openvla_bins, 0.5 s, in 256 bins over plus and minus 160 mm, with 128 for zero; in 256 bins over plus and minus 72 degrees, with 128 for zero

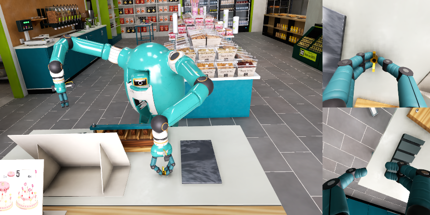R -571 -10 1422, 5 91 41, 47 34 -82, 36, tips 0 -27 130, 12 26 131, -12 26 130. L 7 280 1053, 6 91 40, -97 15 -20, 8, tips 0 11 144, 12 -14 146, -12 -14 146. Base. Camera 696, -5 -91 -40

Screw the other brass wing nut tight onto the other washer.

128 128 128 128 128 128 73 128 128 128 128 128 128 128 128 128 107 96 130 128 126 127 0 128 128 128 128 128 128 128 128 128 128 128 128
